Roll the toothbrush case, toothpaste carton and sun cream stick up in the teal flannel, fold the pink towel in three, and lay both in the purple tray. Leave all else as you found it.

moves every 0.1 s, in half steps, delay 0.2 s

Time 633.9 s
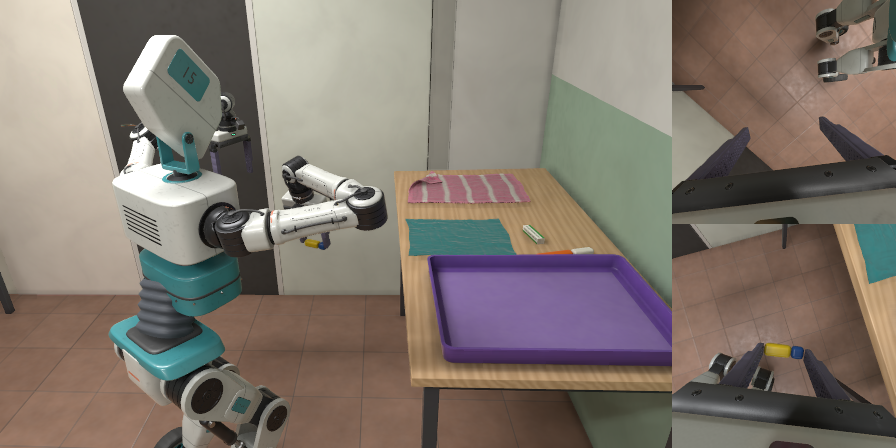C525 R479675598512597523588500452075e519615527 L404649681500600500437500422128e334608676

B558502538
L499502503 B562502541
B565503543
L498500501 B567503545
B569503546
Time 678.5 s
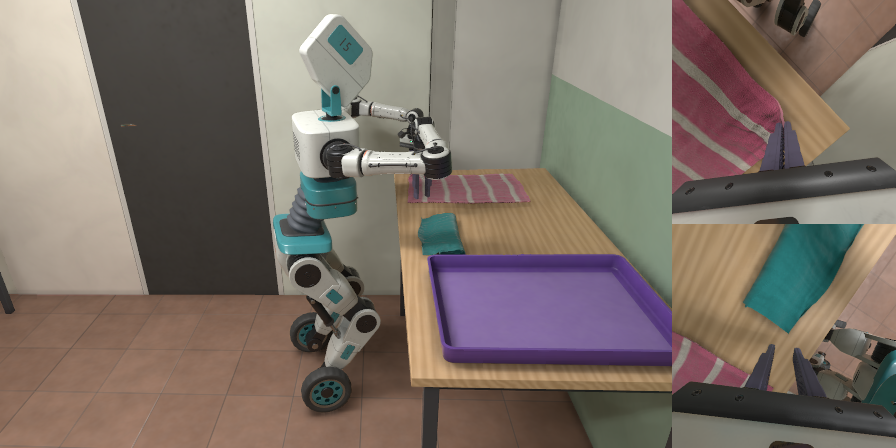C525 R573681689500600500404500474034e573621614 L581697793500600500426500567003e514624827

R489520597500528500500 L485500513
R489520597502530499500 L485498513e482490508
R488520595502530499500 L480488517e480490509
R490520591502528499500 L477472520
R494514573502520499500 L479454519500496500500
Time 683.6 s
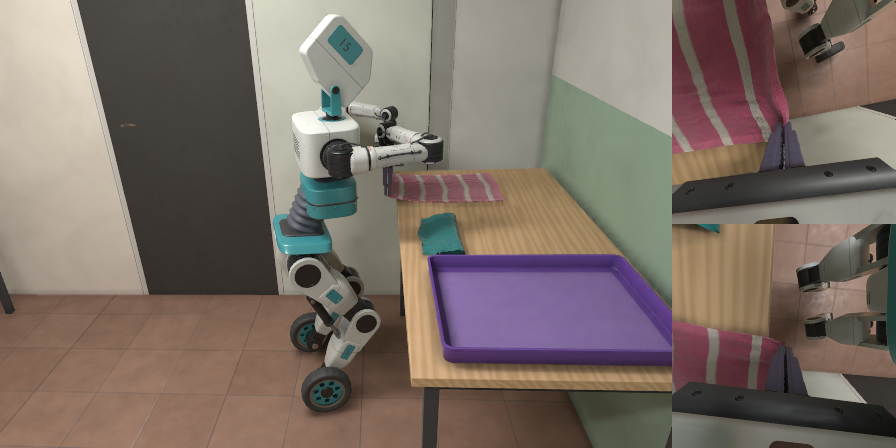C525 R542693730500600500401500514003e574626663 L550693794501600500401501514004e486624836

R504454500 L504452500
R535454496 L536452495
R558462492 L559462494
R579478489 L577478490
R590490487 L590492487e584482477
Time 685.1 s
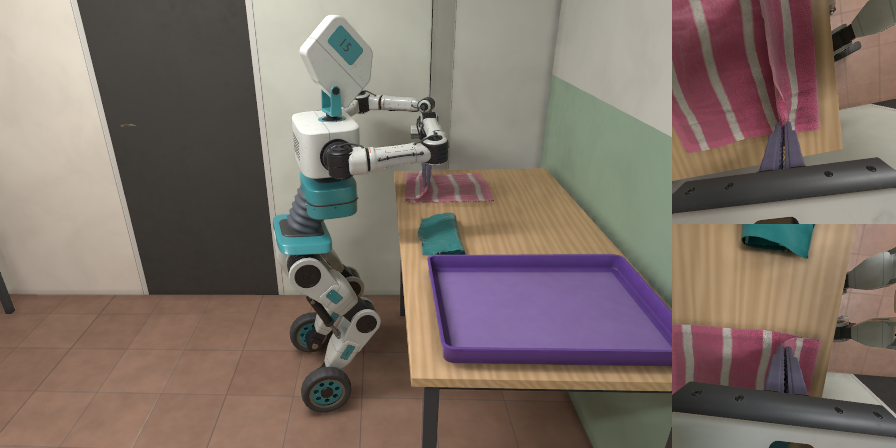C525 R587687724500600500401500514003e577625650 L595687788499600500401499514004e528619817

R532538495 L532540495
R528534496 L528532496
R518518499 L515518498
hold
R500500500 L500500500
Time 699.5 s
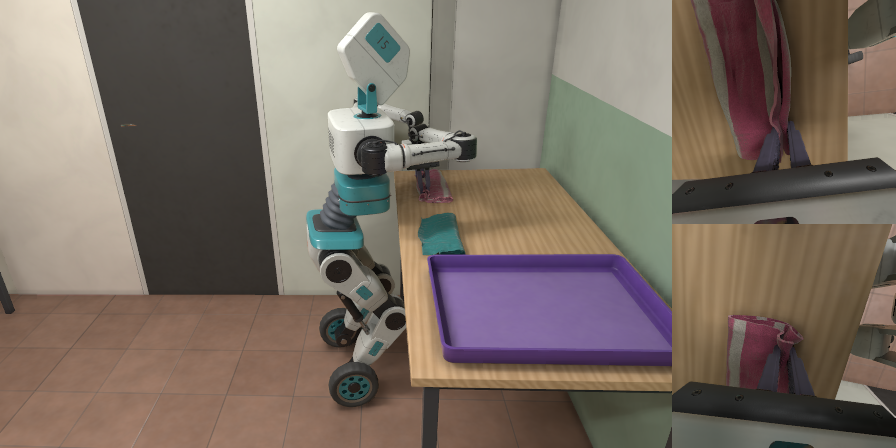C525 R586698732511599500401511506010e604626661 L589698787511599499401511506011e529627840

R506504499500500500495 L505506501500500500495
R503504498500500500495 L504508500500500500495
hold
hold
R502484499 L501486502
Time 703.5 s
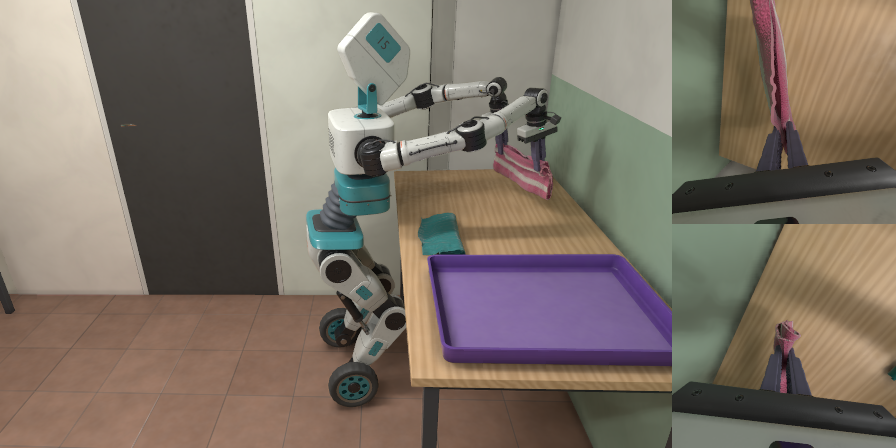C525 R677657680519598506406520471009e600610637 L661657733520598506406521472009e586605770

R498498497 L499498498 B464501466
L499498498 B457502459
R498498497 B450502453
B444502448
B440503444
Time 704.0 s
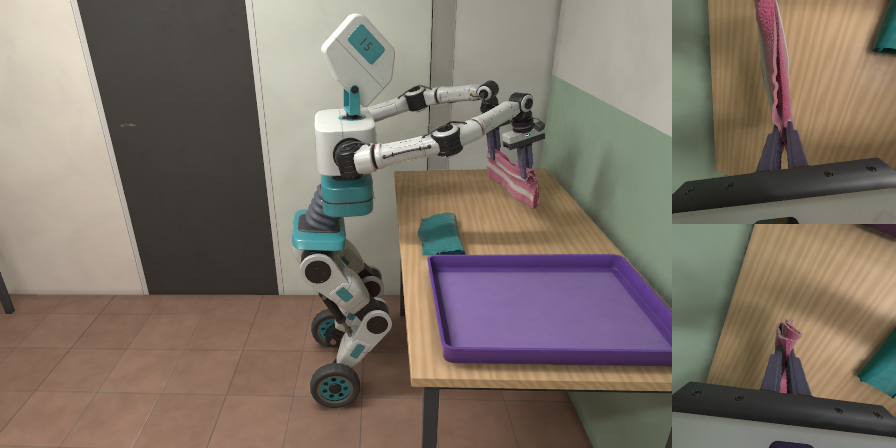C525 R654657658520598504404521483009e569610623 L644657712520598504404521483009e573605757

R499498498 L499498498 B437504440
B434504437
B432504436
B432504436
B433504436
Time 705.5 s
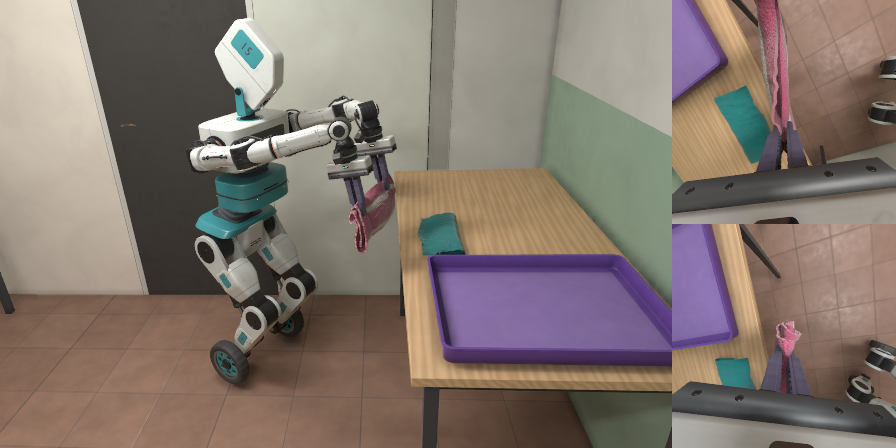C525 R508656598519598491412521541008e422610619 L531656648519598491412521542009e502605726

R502502499 L503502501 B501500495
B510500490
B520499479
R498502497 L498502497 B529499468
R497502495 B538499458
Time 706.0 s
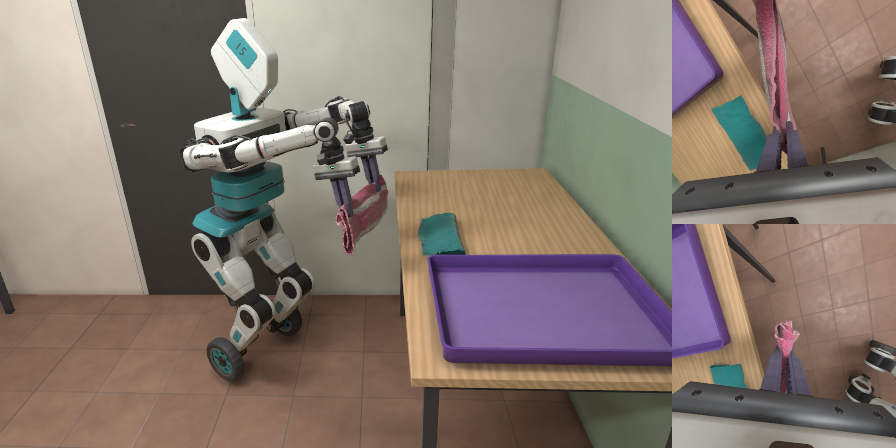C525 R503656595519598490413521545008e419610617 L528656643519598490413521545009e504605720

B546498450
L499500498 B553497443
B558496436
L499500498 B562496431
R497500499 B565496429
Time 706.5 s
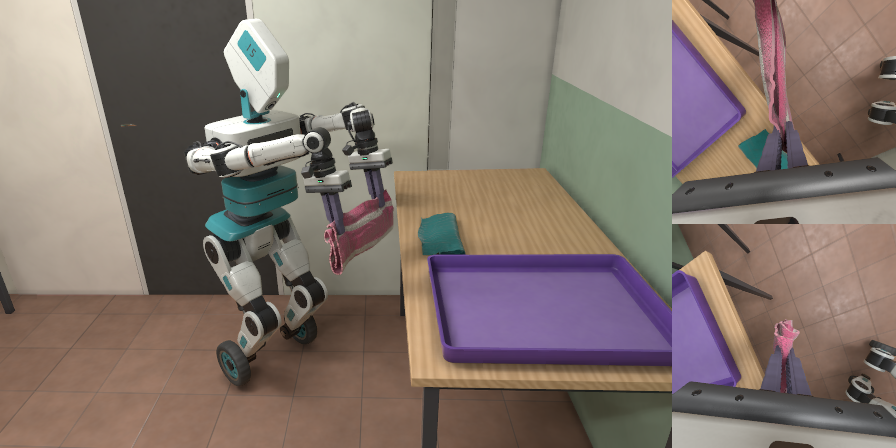C525 R494656565517598487422521558008e416610601 L528656609517598487422521558009e515605691

B567496427
R499500498 B567495427
L499500498500504500500 B565495429
L498500501 B562496432
B558497436
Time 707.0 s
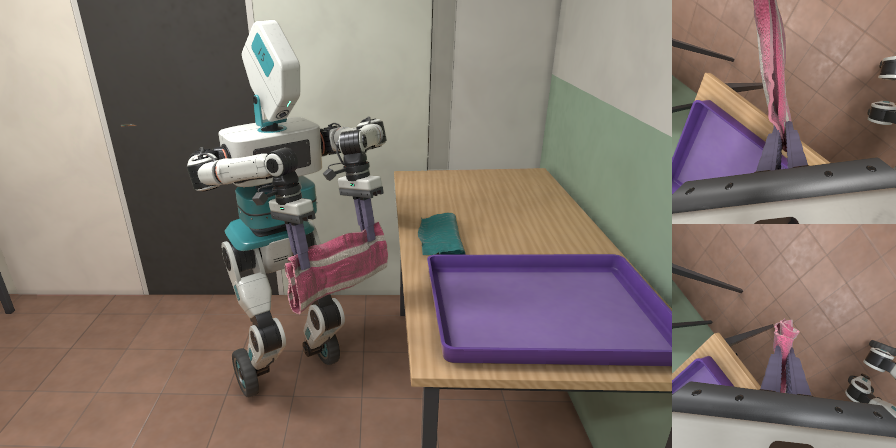C525 R467656514512598483443521579008e402610570 L512656546512598483443521579009e525605623

L501498502 B552497442
B546497450
B538498459
R501498502 L501498502 B529499468
L504498502 B520500478
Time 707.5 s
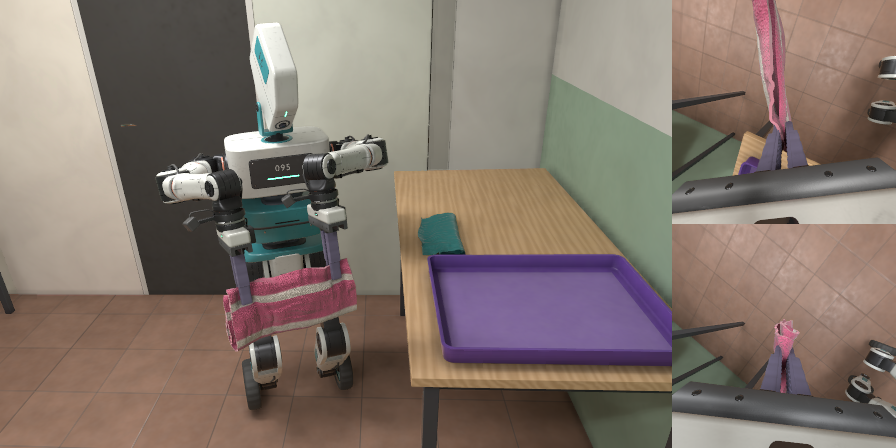C525 R438656484508598481462521590008e388610554 L489656505508598481463521590009e519605580

R501498502 L504498502500500500500 B510500488
R503498501 L504498502 B504500499
B504500509
B508501517
B514501525
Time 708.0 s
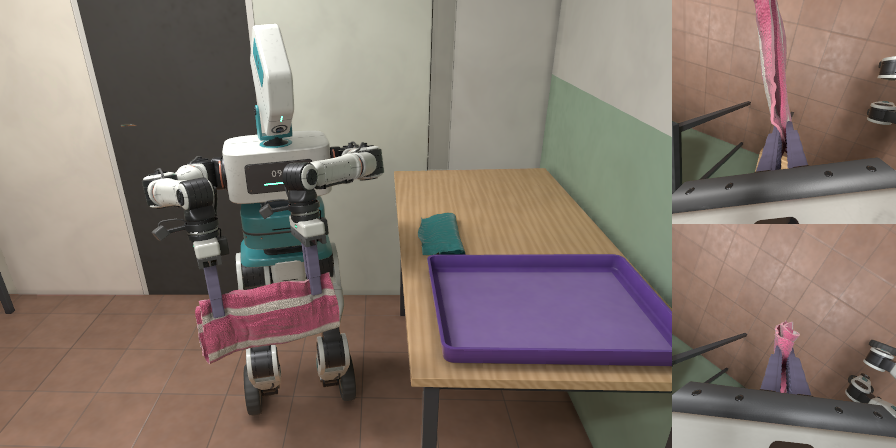C525 R431656477507598481466521592008e386610550 L482656496507598481467521592009e518605571

R502502499 L502502499 B519501533
L503502501 B523501542
R502500499 B526501549
R503500498 L504500500 B530501555
R502500499 B533501561
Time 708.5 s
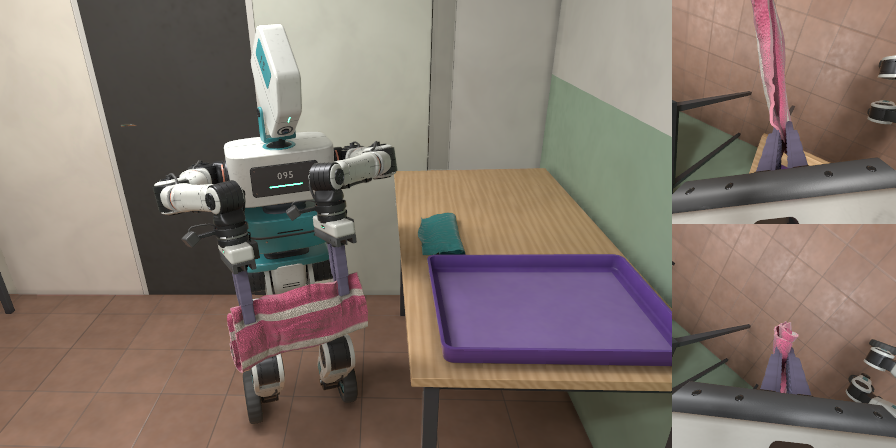C525 R455656467510598482456521587008e403610532 L504656492509598481456521588009e531605571

B535502567
B538503572
R503498501 B540503575
L503500501 B541503577
L501500502500496500500 B542503579
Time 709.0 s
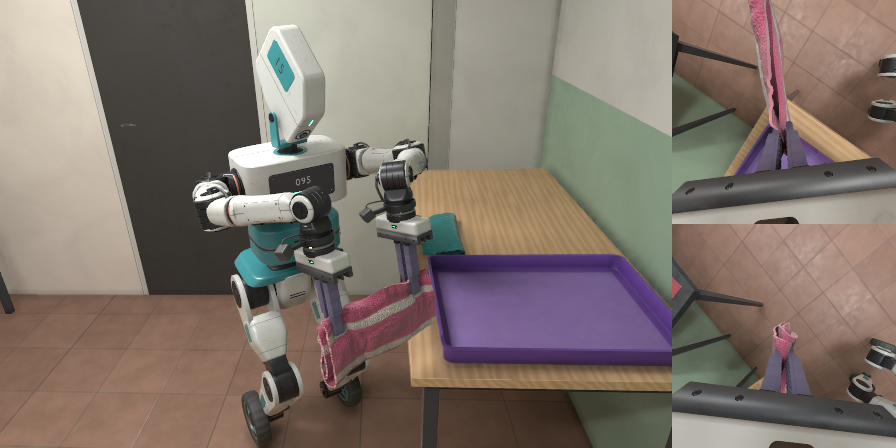C525 R505656456514598485436521574008e441610505 L547656493513598484436521574009e554605577

B542503580
B542503580
B542503579
B541503577
B539503574
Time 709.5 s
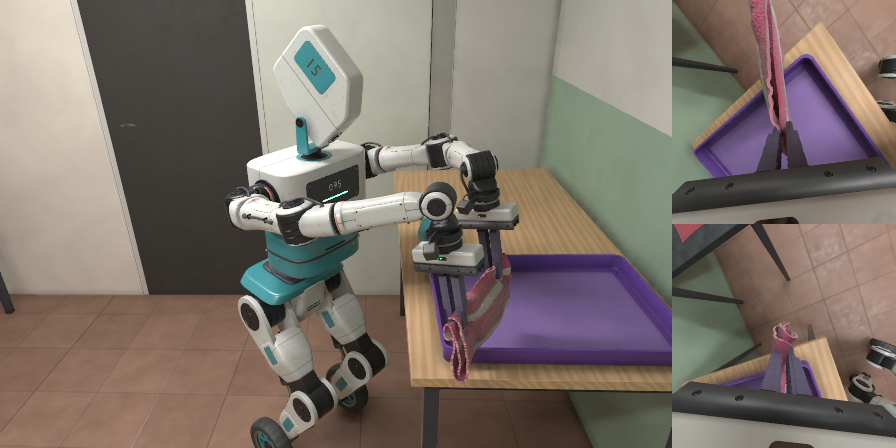C525 R562656459517598489418520554008e482610490 L591656506517598489418520553009e573605587

B537503570
L498498501501496497500 B534502565
B531502559
R497500499 L499498498500498500500 B528501553
B525501546
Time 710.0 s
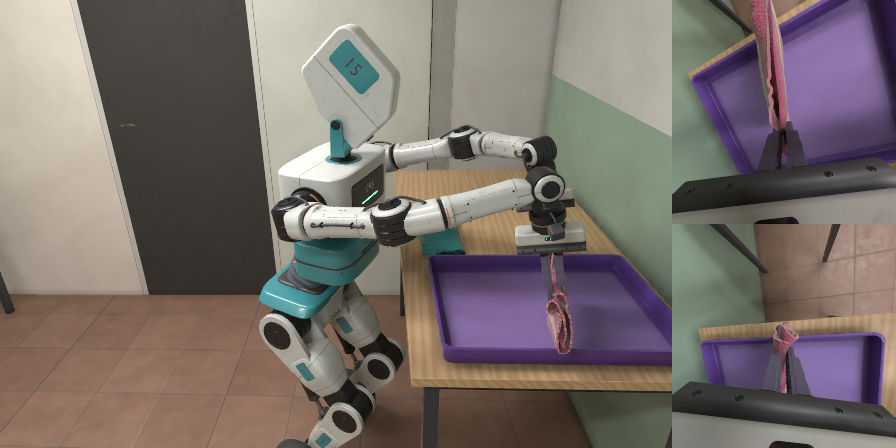C525 R620656480520598495406520527008e538610486 L634656533520598495406521526009e594605607

R499500498 B521501538
B516501530
R497498499 B511500523
L497498499 B507500514
R497498495 L498500497 B503500505
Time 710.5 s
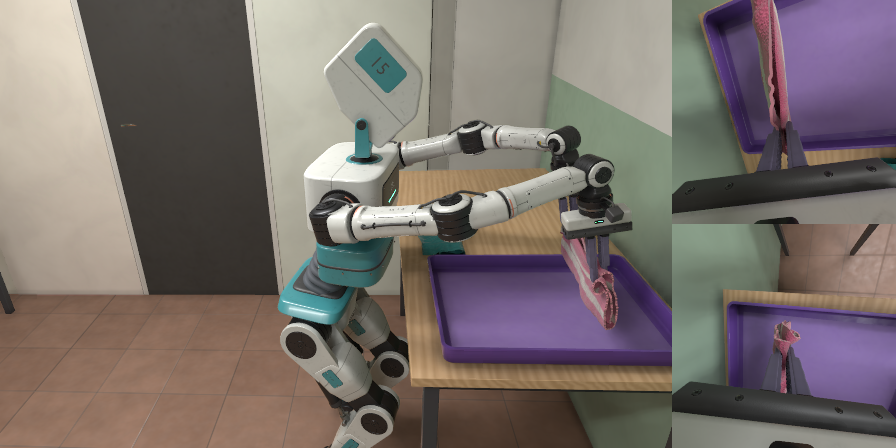C525 R646657497520598498403521512008e562610490 L653656552520598498403521511009e600605617

L499500498
hold
hold
hold
hold
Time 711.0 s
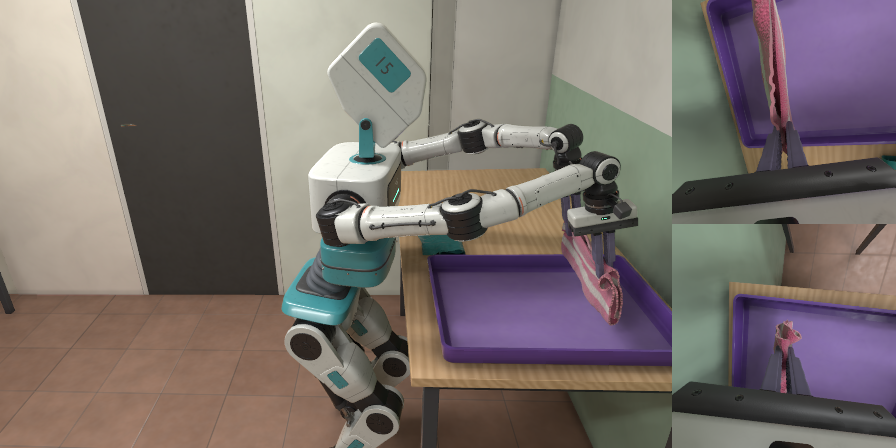C525 R648656499521598498403521511008e563610489 L654656553521598498403521510009e600605617

R500500500
hold
hold
hold
R500500500500500500500
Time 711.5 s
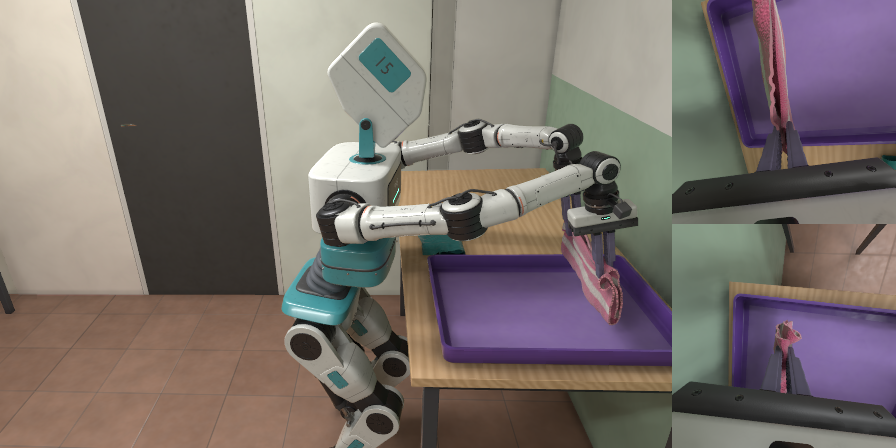C525 R649656499521598498403521511008e563610489 L654656554521598498403521509009e601605617

hold
hold
hold
hold
hold
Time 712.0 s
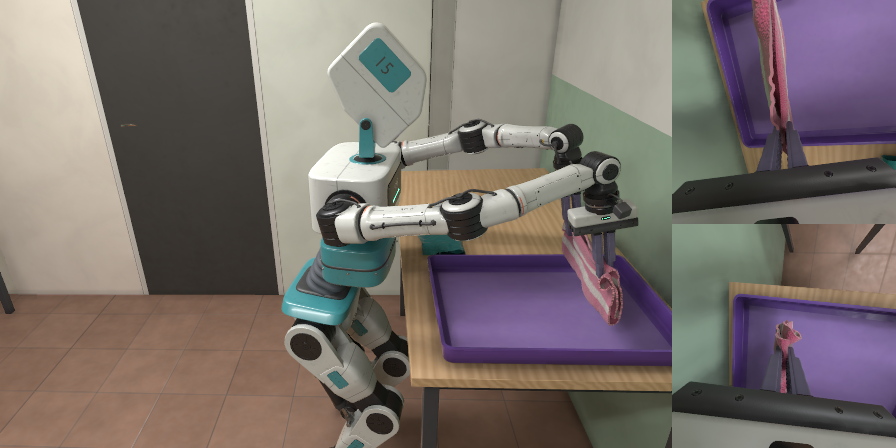C525 R649656499521598498403521511008e563610490 L654656554521598498403521509009e601605617

hold
hold
R503524501 L503524501
R504550502 L505550501
R504570502 L506570503500500500500
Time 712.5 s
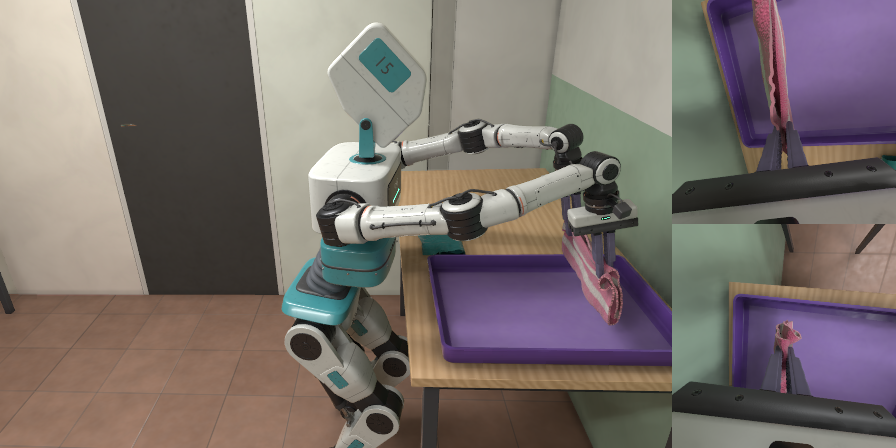C525 R649656499521598498403521511008e563610490 L654656554521598498403521509009e601605617

R497576502 L499576503
R483574503 L486576504
R471568503 L473570502
R460560503 L461560504
R450554506 L450552506
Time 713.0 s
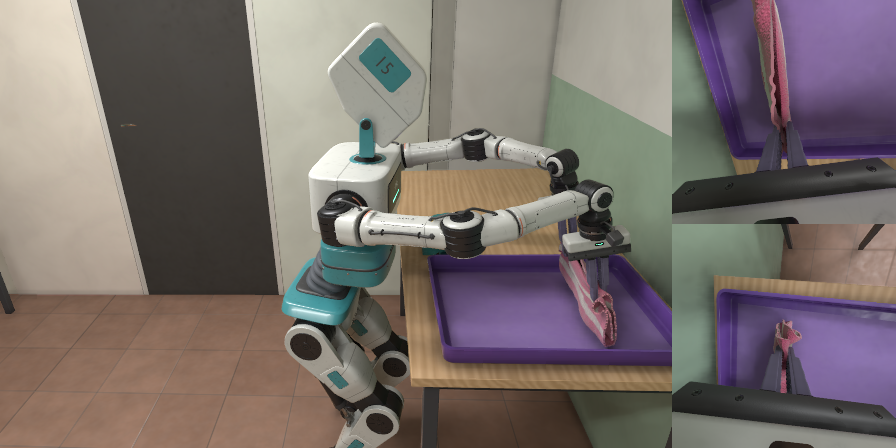C525 R647676500521598498403521511008e560621481 L653676554521598498403521510009e605615623

R447546505499498503500 L448546507
R449540504 L450540506499498503500
R454536504500498504500 L453536507500498504500
R456532505 L456532505500498504500
R460528503500498504500 L461528504500498504500
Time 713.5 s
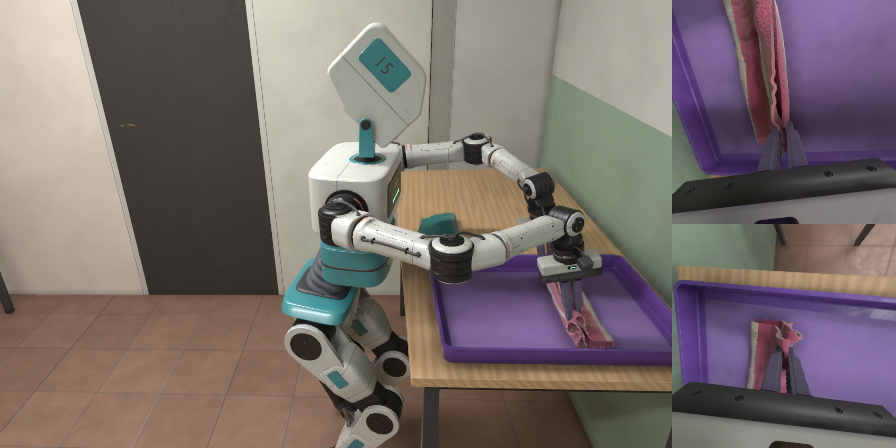C525 R634690501520598498403520511008e551627471 L639690556520598498403520510009e607619630

R465524504500498504500 L467522503
R480514502 L480512502
hold
L498502501
hold
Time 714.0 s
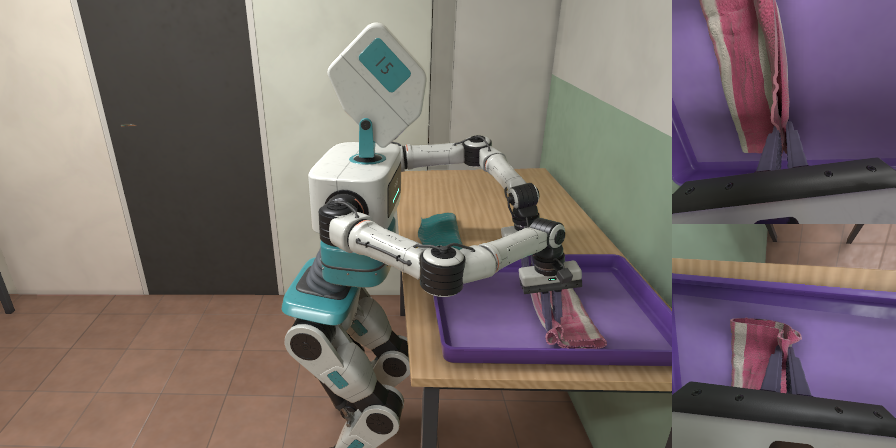C525 R625696502518598498402518511008e548629467 L631695557519598498402519510009e607620632

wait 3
R502498499
hold
R500500500
hold
hold
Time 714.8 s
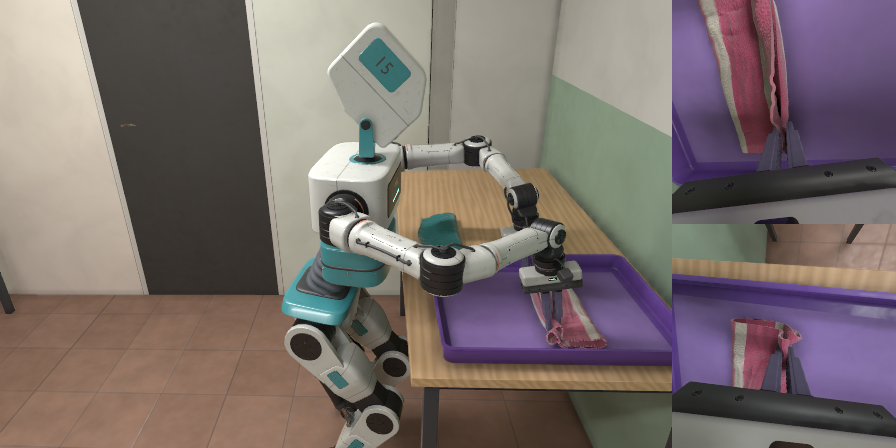C525 R626695502518598498402518511008e548629467 L631695557518598498402519510009e607621632

R494500501501498502538 L494502501499500503537
R488500500 L489502502
R484500500 L485502502
R482500501 L482502501
R480500502 L480500502
R479500503 L479498503
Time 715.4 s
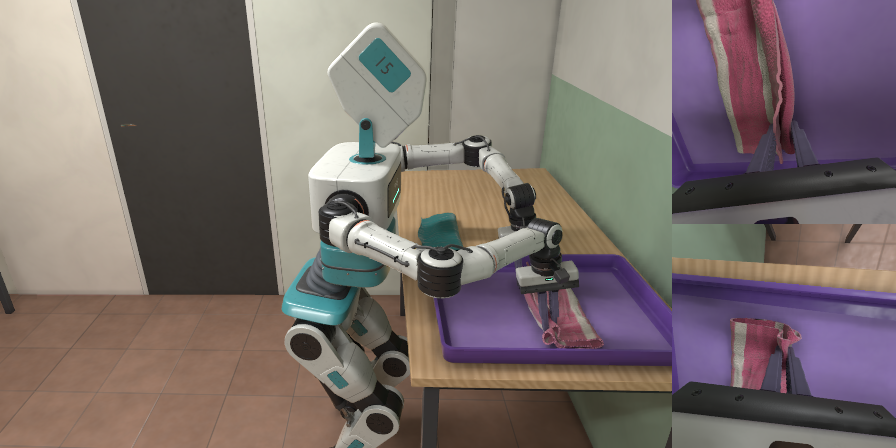C525 R623695502517598499402517511025e546629465 L628696557517598498402518510046e607621632

R471498503 L473496502
R464496502 L464494502
R458494504 L458494504
R456488505 L456488505
R461466504 L463466503
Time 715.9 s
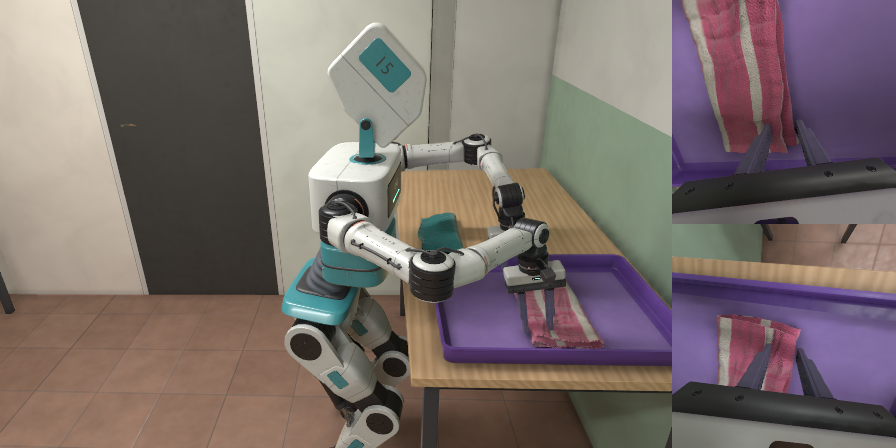C525 R614695503517598498402517510046e540628461 L619695558517598498402518510046e607619634

R469442506500500500540 L470442504500500500540
R475428512501500502540 L476428510501500502540
R483428526502502503540 L483428522499502503540
R492452558505504504540e528472521 L495452542496504505540
R498478589509504504540e545482534 L504480562494506506540
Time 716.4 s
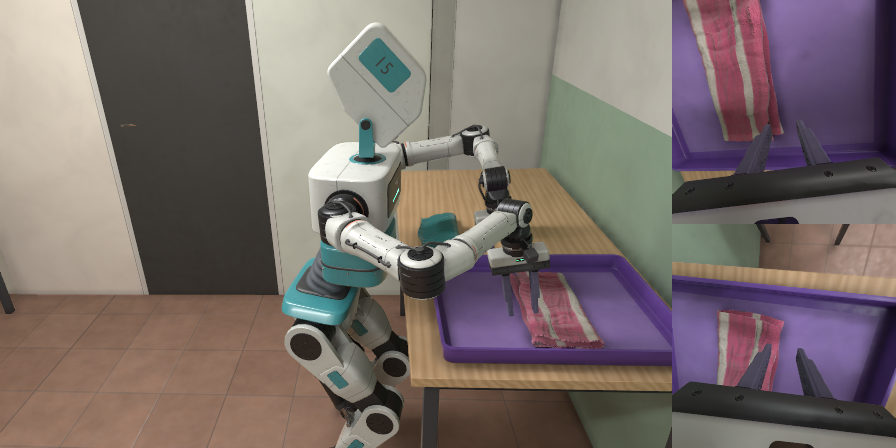C525 R606679506517599499402517511046e537622459 L612679561517598497402517511052e606612638

R504496602509504504531 L508494574492506507520
R506500605509504504500 L509500576491506508500e486510596
R504500606511504503500 L508502574491506508500
R504502606511506503500 L509502576492508507500
R506502605511506503500 L509502576492508507500
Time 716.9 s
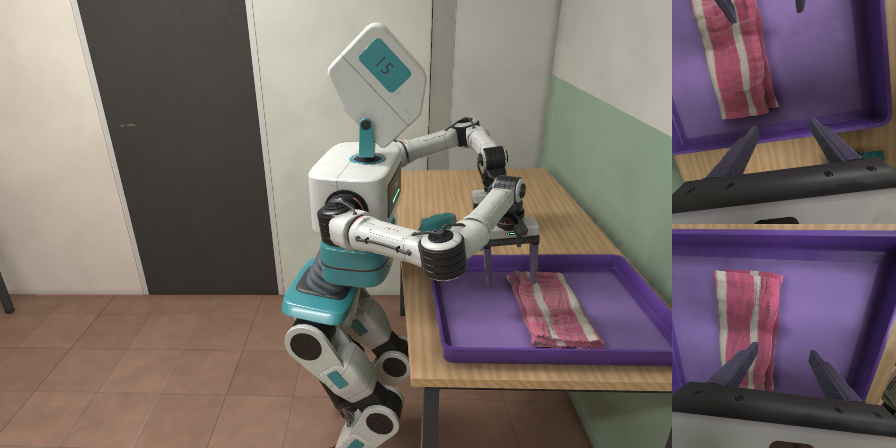C525 R606676534514599507402513516094e551620471 L613677580511599488402513515094e603613663

R506500605511504503500 L509500576493506508500
R506500605511504503500 L508500574493506508500
R506500605511504503500 L508502574492506507500
R506500605511504503500 L509502576494506506500
R506500605513506502500 L506500575495506507500
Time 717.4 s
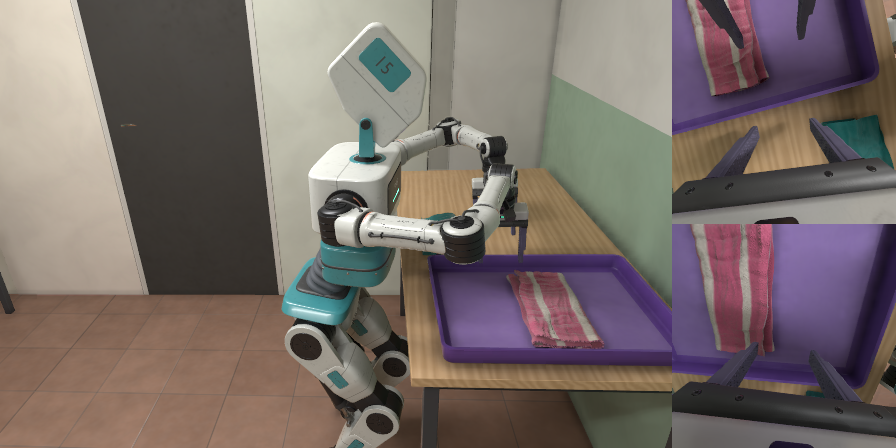C525 R608677563511598516403507522094e564621488 L616677601503598480402508521094e593619686

R507502604513506502500 L506500575493506508500
R507500604511504503500 L506500575492506507500
R506500603510504501500 L506502575492506507500
R506500598512504500500 L506500570493508508500
R506500578510504501500 L505500557495506507500
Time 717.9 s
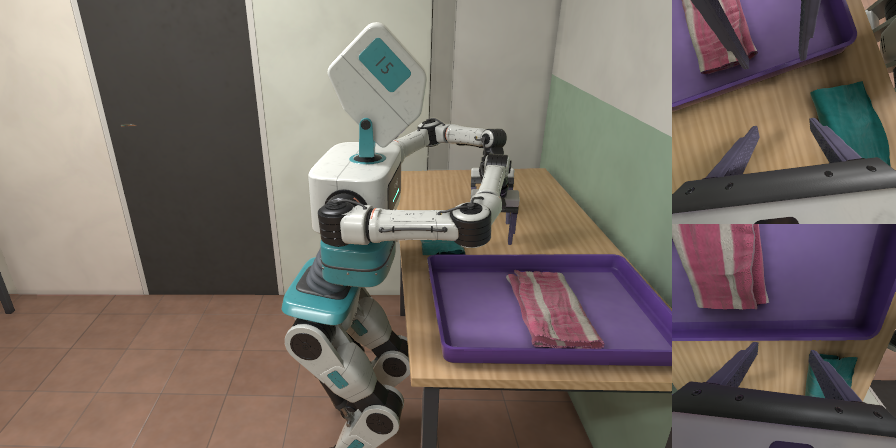C525 R610677589509597524404502527094e571622504 L618677620496596473403503526094e582623699

R506500554 L504500539498504504500
R503500529503502498500 L502500520
L501500506
hold
hold
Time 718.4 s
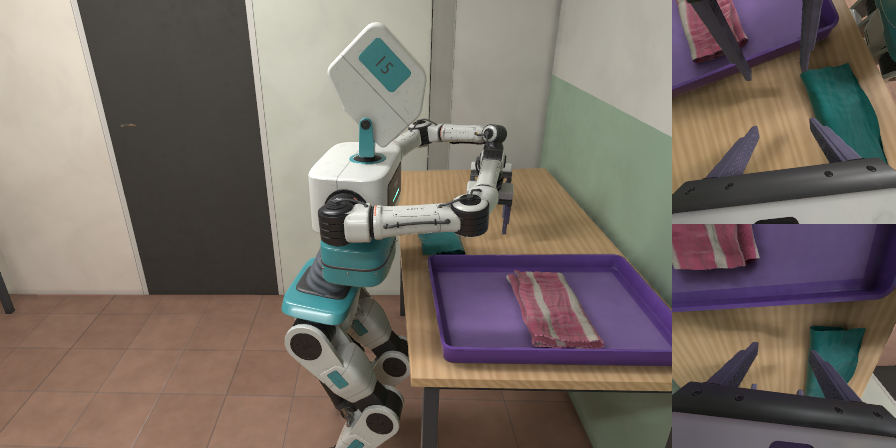C525 R611677605509595529404500530094e573623518 L619677631491595470405500530094e574625705

hold
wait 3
L502500499
hold
hold
hold
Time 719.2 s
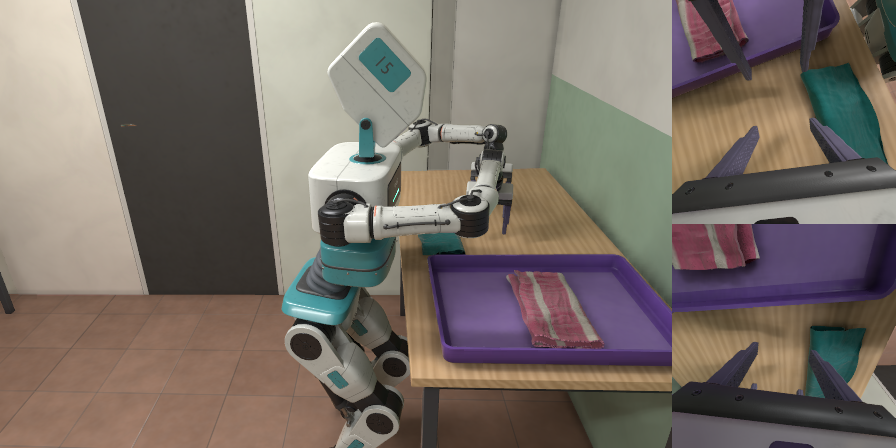C525 R611677605510595530404500529094e573623517 L619677631491595471405500530094e575625705

B497500505
B488500519
R499498503 B476499537
L496498505 B468499549
B468499550
R500500500500500500500 B474499541
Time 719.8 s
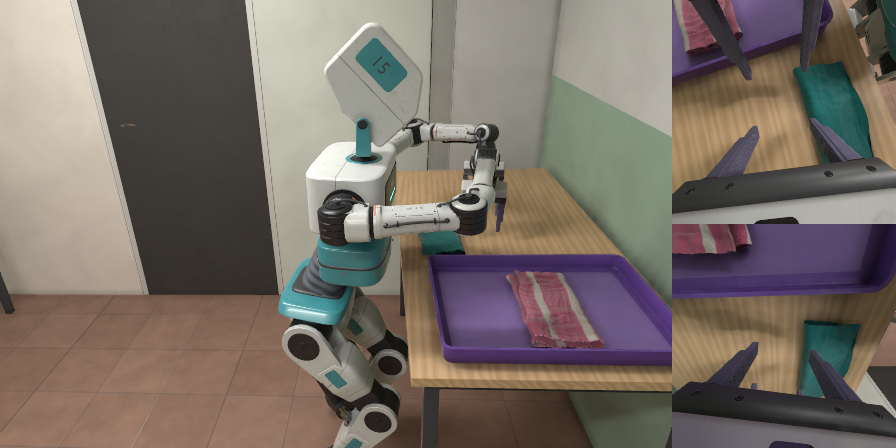C525 R603677615507595530402500522094e571623527 L609677642493595470403500522094e554625713

B485499524
L502500496
R503502498
hold
hold
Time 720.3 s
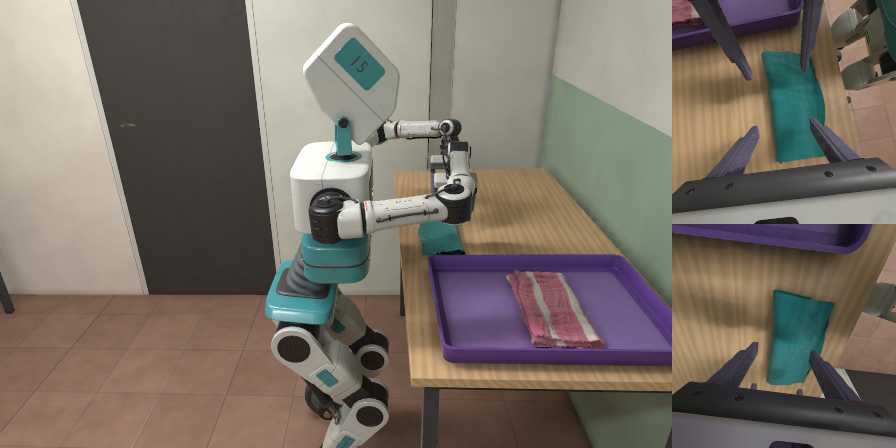C525 R590677628504595531401500512094e568623535 L593677654497595469401500512094e536625719

hold
hold
R498518501 L498518501
R498538501 L497538502
R497554499 L497554502
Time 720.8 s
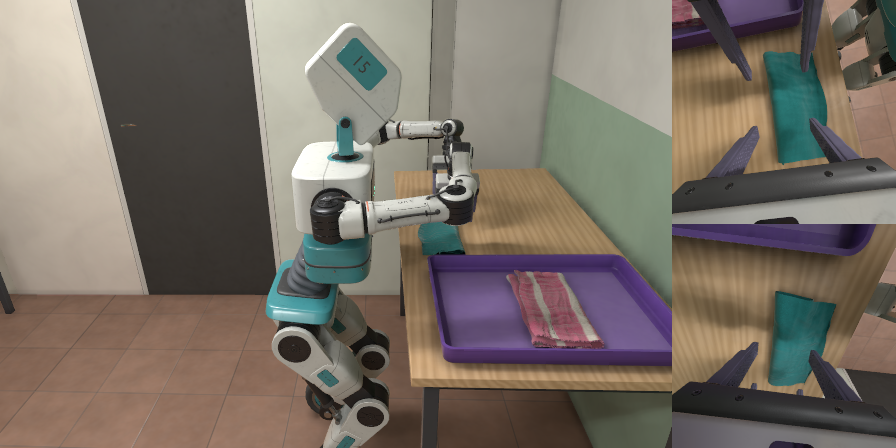C525 R590677628504595531401500512094e569624535 L594677654496595469401500512094e536625719

R496560500 L496558500
R497560499 L496558500
R498554501 L498556501
R500548500 L500548500500498500500
R500538500 L500538500
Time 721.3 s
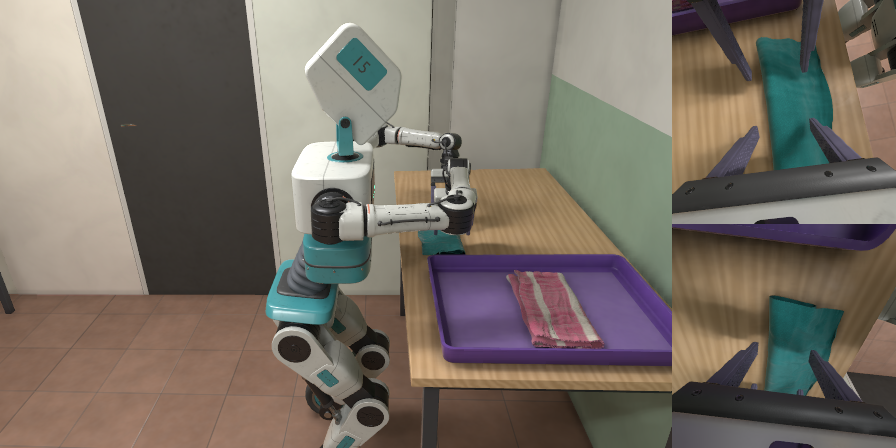C525 R589692628504595531401500512094e569631534 L592692655496595469401500512094e535628720

R500522500 L500522500
hold
hold
R500500500500500500497 L500500500500500500497
R500500500500500500496 L500500500500500500496
hold
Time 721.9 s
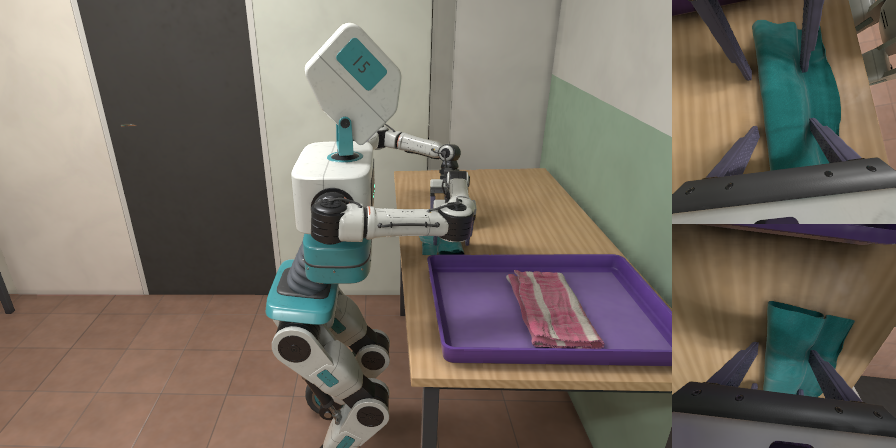C525 R589699628504595531401500512094e568634534 L592699655496595469401500511094e535629720

hold
R500500500500500500497 L502498499499500498497
hold
R502500499500500500497 L500500500500500500497
hold
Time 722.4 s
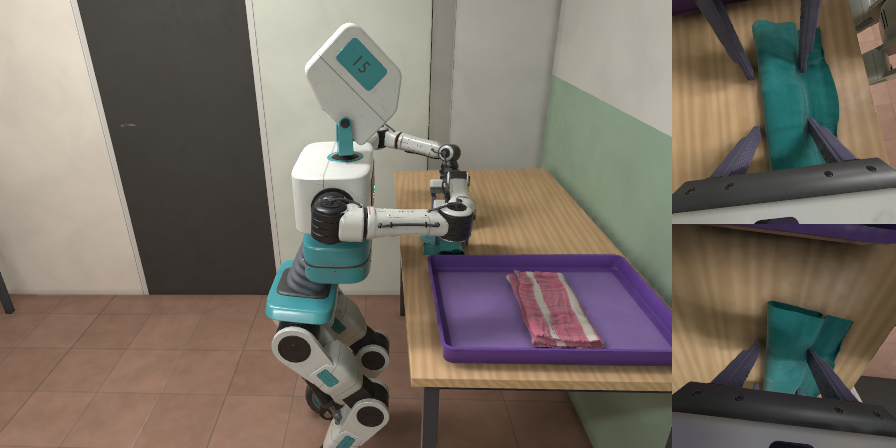C525 R589699628504595531401500512087e568634534 L592699654496595469401500511087e534629720

R500500500500500500497 L501500502500500500497
hold
R500500500500500500497 L500500500500500500497
hold
R500500500500500500497 L500500500500500500497
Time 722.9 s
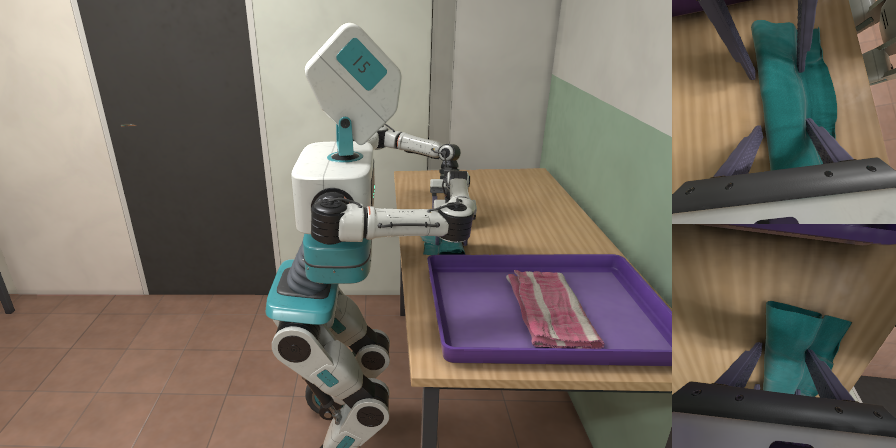C525 R589699628504595531401500512078e568634534 L593699655497595469401500512078e534629720

hold
R500500500500500500497 L500500500500500500497
hold
R500500500500500500497 L500500500500500500497
hold
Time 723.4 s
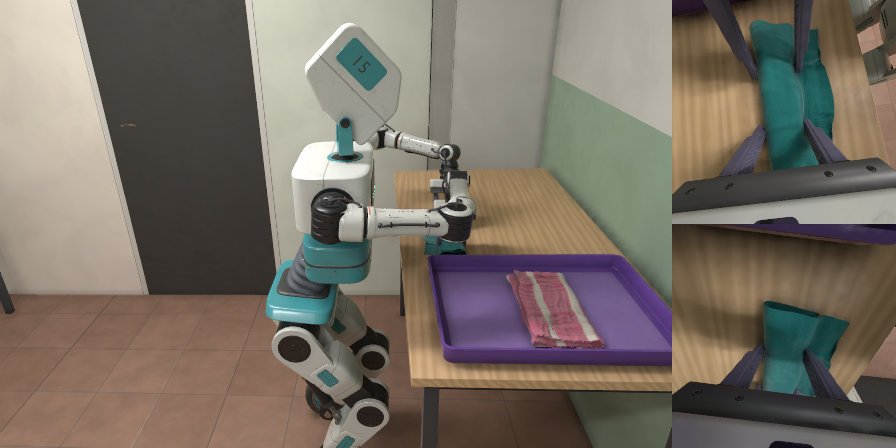C525 R589699628504595531401500512072e568634534 L592699655496595469401500511072e534629720

R500500500500500500497 L500500500500500500497
hold
R500500500500500500497 L500500500500500500497
hold
R500502500500500500497 L500500500500500500497
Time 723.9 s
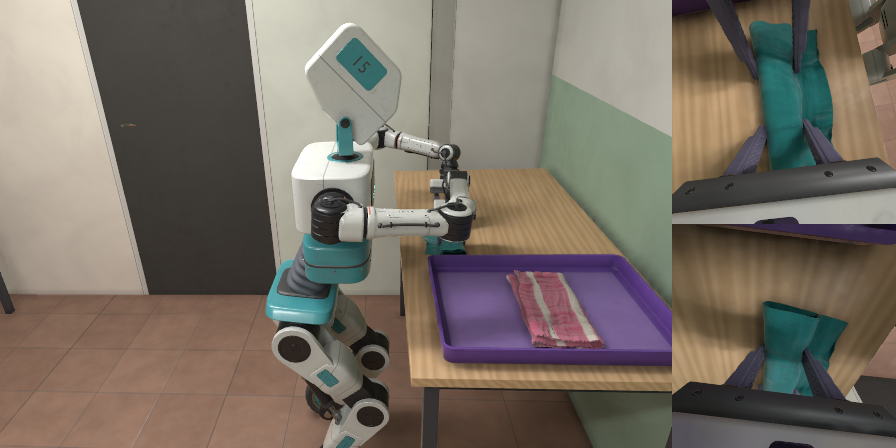C525 R589699628504595531401500512063e568634534 L592699655496595469401500511063e534629720

hold
R500502500500500500497 L500500500500500500497
hold
R497502499498498501497
L497502499500500500496
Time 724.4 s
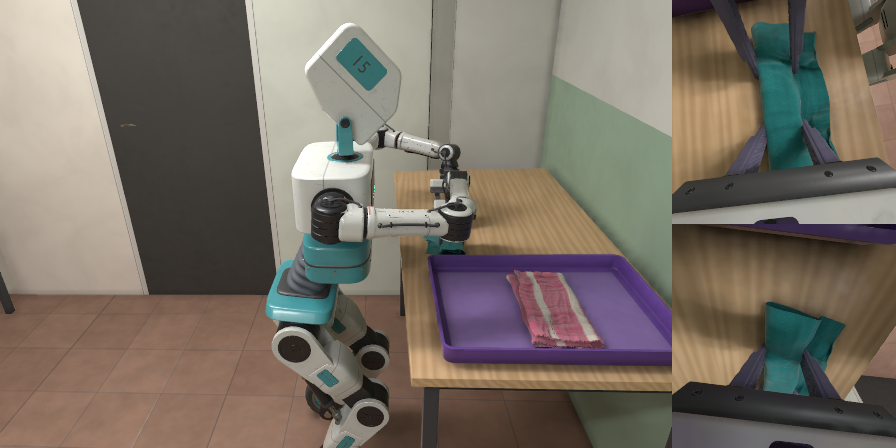C525 R590699628504595531401500512058e568634534 L593699655496595469401500511060e535629720

L489504502501500502508
R483500503499498503496
R481502504498498501508 L480504502501500502508
R492502502499500498508
hold
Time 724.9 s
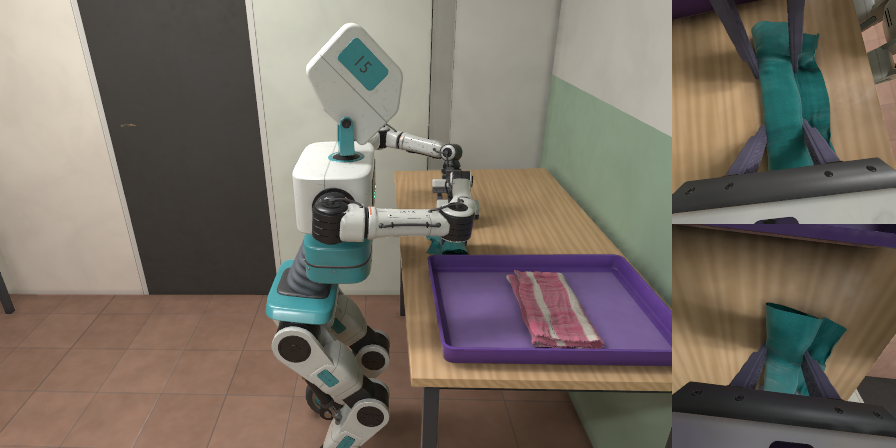C525 R590699628503595531401499512057e568634534 L592699655497595469401500511061e534629720

hold
R500502500500500500508
L503500501
hold
hold
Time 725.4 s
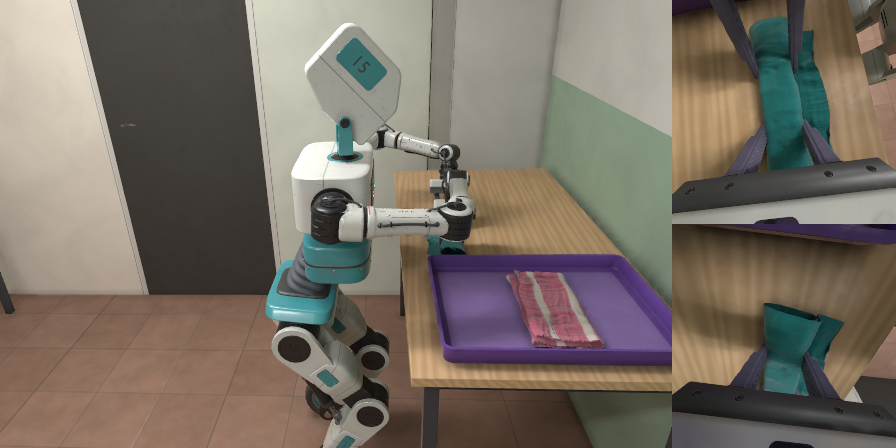C525 R589699628504595531401500512057e568634534 L592699655496595469401500512061e534629720

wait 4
L503500501
hold
hold
hold
R497480499 L502478499
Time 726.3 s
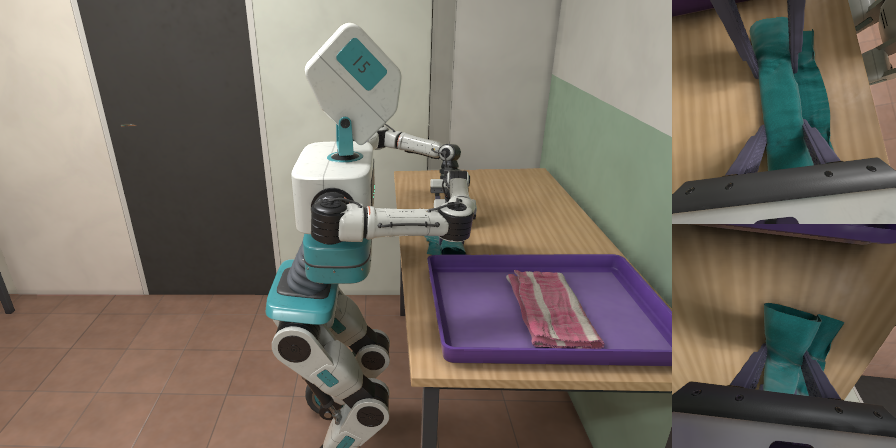C525 R590699628504595531401500512057e568634534 L593699655496595469401500512061e535629720

R497456499 L502454499
R498434501 L500436500
R498426501 L500426500
R500422496 L502420496
R501424486 L504422484e514478492
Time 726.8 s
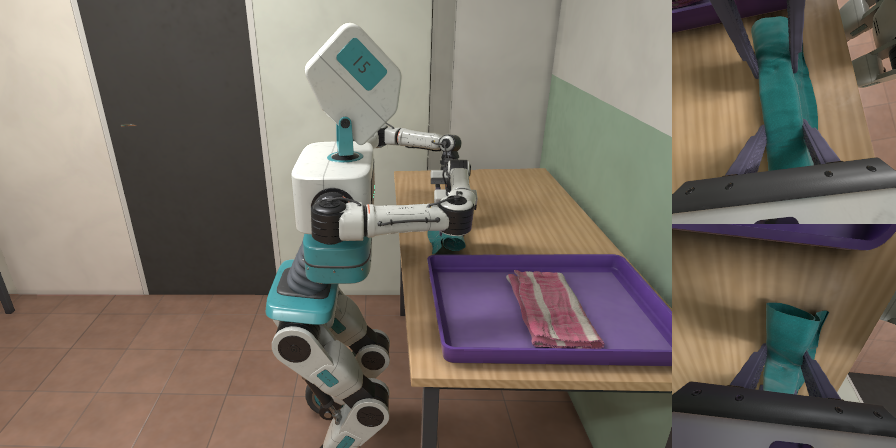C525 R589688628504595531401500512057e569630534 L592689655496595470401500512061e535628720

R504442456 L506440455
R507462424 L510462425
R511482403 L514480404
R511494396 L514492397
R511498396 L513496395
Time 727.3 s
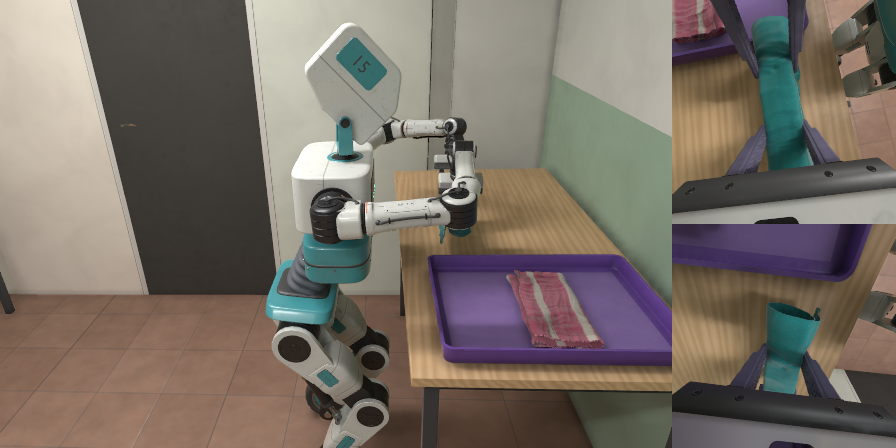C525 R591672613504595531401500512057e568621520 L594673640496595470401500512061e546623714

R513498395 L513498395499498498500e566486443
R512498393 L513498395e563486438
R512498393 L513498395e560488433
R511498396498498501500 L513498395499498498500e558488425
R511498396 L513496395e553490421
